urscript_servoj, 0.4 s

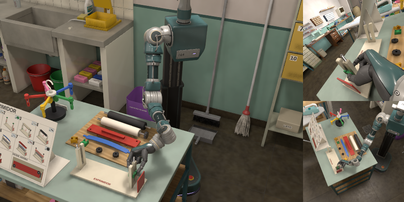R joints 27 8 -2 70 -55 -73 146, 660 -393 96, 77 -40 -49, -46 -89 0, 13, tips 16 28 124, 15 68 125, 6 45 64, -10 43 57, -21 42 52. Torso joints 815. Base. Camera 1717 -585 1171, -81 20 -55, 23 97 2
servoj([0.4678, 0.1367, -0.0397, 1.2215, -0.9627, -1.2678, 2.5441])
rq_move(221)
set_thumb([0.016, 0.028, 0.124])
set_index([0.015, 0.068, 0.125])
set_middle([0.006, 0.045, 0.064])
set_ring([-0.010, 0.043, 0.057])
set_little([-0.021, 0.042, 0.052])
set_torso([0.815])
set_base([0.000, 0.000, 0.0000])

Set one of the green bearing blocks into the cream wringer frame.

servoj([0.4356, 0.1480, -0.0552, 1.1594, -0.9892, -1.1794, 2.6422])
rq_move(255)
set_thumb([0.016, 0.035, 0.123])
set_index([0.016, 0.061, 0.124])
set_middle([0.006, 0.044, 0.064])
set_little([-0.021, 0.041, 0.052])
set_base([0.000, 0.000, -0.0004])
